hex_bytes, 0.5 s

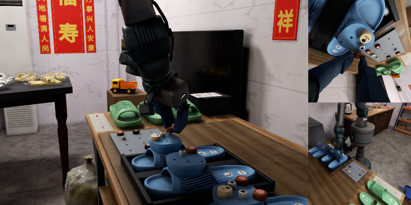R 40 209 716, 22 80 55, -75 -23 62, 17. Camera 322, 0 22 98, 100 0 0

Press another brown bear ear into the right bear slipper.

8247ED83E800800800D95
